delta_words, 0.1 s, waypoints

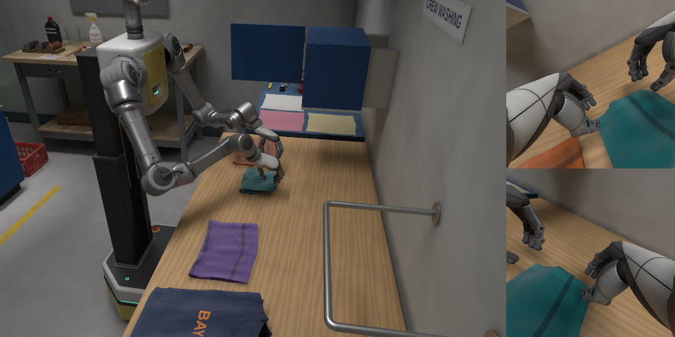R 78 868 1401, 4 96 28, 100 -2 -6, 30, tips 15 28 134, 25 74 135, 6 74 135, -12 74 131. L 84 857 1548, 4 97 -24, -98 9 20, 30, tips 15 -28 134, 25 -74 135, 6 -74 135, -12 -74 131. Base. Camera 1749, 0 51 86, 100 -1 0

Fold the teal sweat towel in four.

R right 2 down 3 away 4 ccw 1 tipleft 1 open 1t500500500i500500500m500500500r500500500 L right 8 down 12 near 12 tipnear 1 ccw 2 tipleft 3t500500500m500501499r500501500 B500500500
